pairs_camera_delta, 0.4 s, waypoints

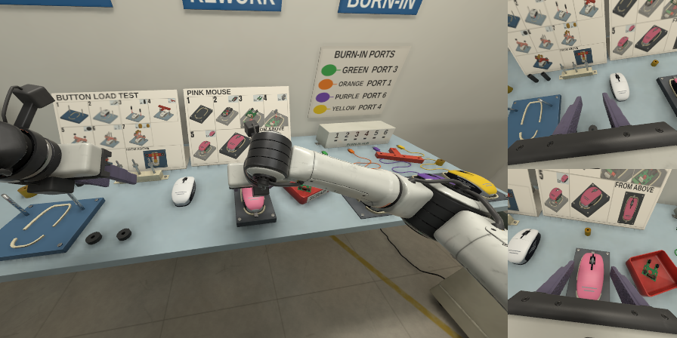R -3 49 498, -10 26 96, 99 -7 12, 88. L -322 26 400, -9 24 97, 99 -9 12, 50. Base. Head 0 36. Camera 398, 0 -81 -59

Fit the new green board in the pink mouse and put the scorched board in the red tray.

R: position x=+48 y=-33 z=-45 rotation rx=-0.1 ry=-0.3 rz=-0.1 | L: position x=+0 y=+1 z=-1 rotation rx=+0.1 ry=-0.7 rz=+0.0 | base forward=+0 left=+0 turn_left=+0.0 | head pan=+0.0 tilt=-0.1
